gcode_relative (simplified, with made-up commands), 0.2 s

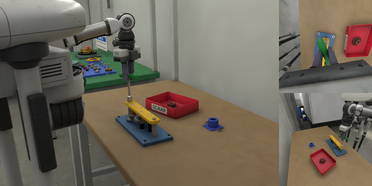R 641 234 1008, 0 0 -100, 99 17 0, 20. Base. Camera -105 -815 1340, 58 76 -30, 79 -62 -5

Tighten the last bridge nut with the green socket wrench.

G91 G1 X-0.1 Y0.0 Z0.0 A-0.1 B-0.5 C-2.3 S8.0
